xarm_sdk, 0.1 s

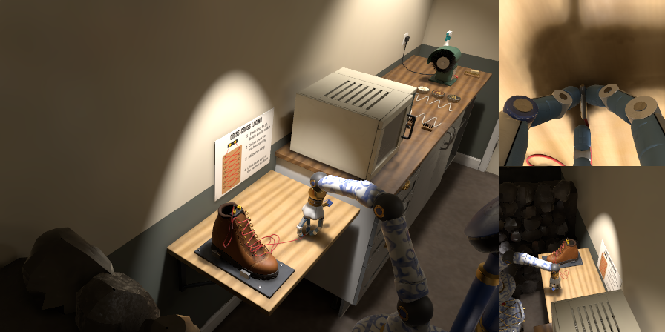R 527 -241 823, 3 5 -100, -56 83 2, 25, tips 0 -9 147, 9 6 147, -35 21 147. Base. Camera 121 1125 2038, 38 -75 -54, -87 -48 5
arm.set_servo_cartesian([526.5, -240.9, 822.6, 178.9, 3.1, -145.9])
arm.set_gripper_position(150)
arm.move_thumb(0.0, -9.2, 146.6)
arm.move_index(9.5, 6.2, 147.3)
arm.move_middle(-35.4, 20.9, 146.7)
base.move(0.0, 0.0, 0.0)

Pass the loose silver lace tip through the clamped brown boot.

arm.set_servo_cartesian([524.8, -245.3, 819.9, 178.1, 3.0, -146.0])
arm.set_gripper_position(61)
arm.move_thumb(0.0, -6.6, 145.2)
arm.move_index(7.4, 2.9, 146.2)
arm.move_middle(-35.6, 21.1, 146.8)
